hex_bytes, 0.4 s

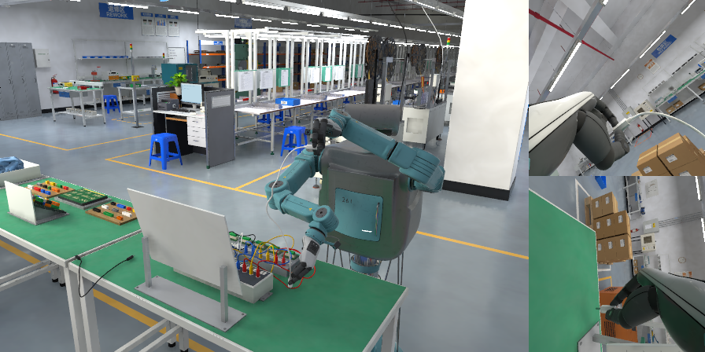R 90 681 1163, -58 81 3, -11 -5 -99, 0, tips 15 37 124, 16 57 126, 7 45 63. L 139 257 1109, -29 64 -71, 19 76 62, 0, tips 19 -35 106, 19 -56 107, 6 -45 62. Base. Camera 832, 0 28 96, 100 -1 0

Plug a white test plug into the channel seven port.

5B64CB6E675081A761FF08008008008008008008008008007E48B2762560901741FFF800800800800800800800800800800800800
